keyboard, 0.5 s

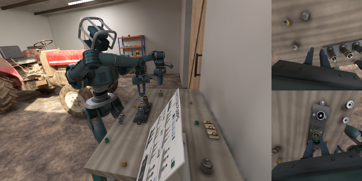R 12 343 844, 0 100 0, -98 0 -19, 22. L 162 327 975, -1 100 -1, -65 -1 -76, 21. Base. Camera 495, -3 35 93, 100 9 0

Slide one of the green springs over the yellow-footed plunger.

R> d4 f13 w5 x4
